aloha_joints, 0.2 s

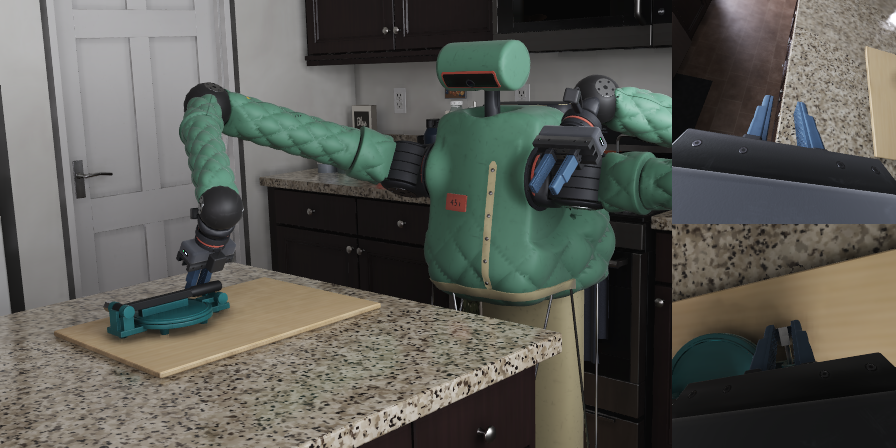R joints 118 37 -127 103 -87 95 151, 774 -287 969, -4 -51 -86, -100 7 0, 20. L joints 105 90 -75 137 -103 74 46, 589 427 1202, 76 -7 -64, -9 -100 0, 29. Torso joints 587. Base. Camera 1943 1150 1427, -74 -65 -18, -66 75 -4
[1.833, 1.562, -1.306, 2.395, -1.791, 1.285, 0.795, 0.26, 2.062, 0.649, -2.210, 1.798, -1.513, 1.652, 2.640, 0.18, 0.587, 0.000, 0.000, 0.000]

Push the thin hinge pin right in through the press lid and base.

[1.833, 1.563, -1.306, 2.395, -1.791, 1.285, 0.795, 0.26, 2.054, 0.628, -2.197, 1.791, -1.502, 1.654, 2.655, 0.00, 0.587, 0.000, 0.000, 0.000]
